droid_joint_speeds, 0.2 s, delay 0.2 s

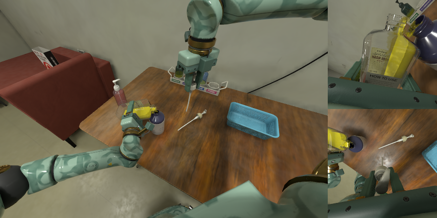R joints 141 47 -122 112 -94 98 -162, 450 -236 301, -2 0 -100, 13 -99 0, 29. L joints 68 17 -102 101 -11 -88 -122, 557 -34 144, 95 -30 -4, -13 -30 -94, 72. Torso joints 273. Base. Head -20 48. Camera 167 -27 556, 63 -23 -74, -34 -94 0

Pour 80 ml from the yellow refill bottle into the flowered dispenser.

[-0.01, 0.00, 0.00, 0.00, 0.00, -0.01, 0.00, 0.78, -0.11, 0.14, 0.12, -0.04, -0.15, 0.37, 0.83, 0.40, 0.002, 0.000, 0.000, 0.00, 0.00, 0.00]
